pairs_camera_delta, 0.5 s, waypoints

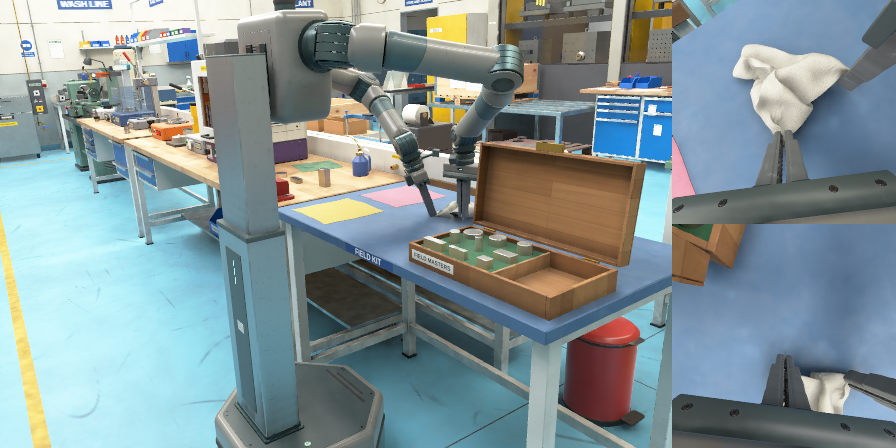R 418 -36 1823, 5 95 30, -73 -17 67, 3. L 335 -42 1936, 39 87 29, 7 29 -95, 6. Base. Camera 566, -5 -95 -30

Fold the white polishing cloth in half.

R: position x=-1 y=-9 z=-2 rotation rx=+0.0 ry=-1.1 rz=-0.2 grip=+2 | L: position x=-4 y=-8 z=-1 rotation rx=-0.3 ry=-0.2 rz=+0.7 grip=-5 | base forward=+0 left=+0 turn_left=+0.0
